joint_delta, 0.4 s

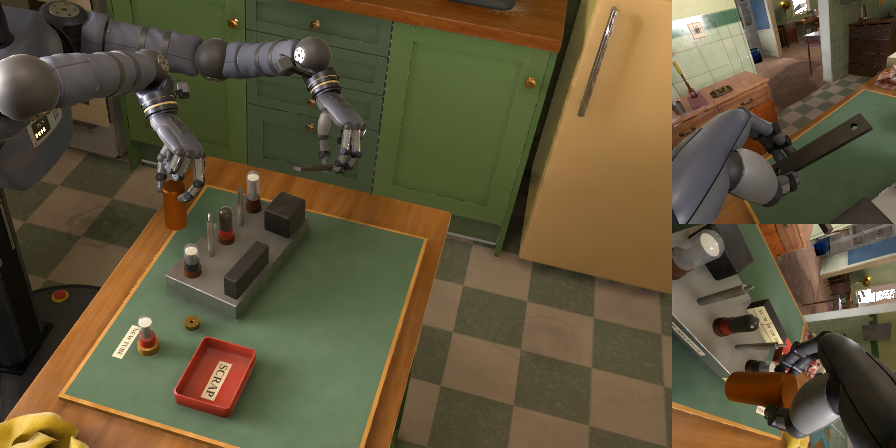R joints 134 18 -117 116 -88 99 -90, 446 -145 178, -14 -51 -85, 96 -27 0, 35, tips 15 21 124, 24 71 126, 6 70 125, -10 42 57, -22 42 51. L joints 79 13 -47 59 76 -61 11, 715 -17 198, -1 -52 -86, -86 45 -26, 15, tips 15 -32 124, 24 -62 126, 7 -62 125, -10 -42 56, -22 -42 51. Torso joints 611. Camera 881 -1162 1073, -10 74 -66, 98 19 7

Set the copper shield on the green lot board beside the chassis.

R425477456545439469601485t501512498i499492498m500493499r499501499l500500500 L500501500503499500502485t502483494i498509497m500507497r500500500l501500500
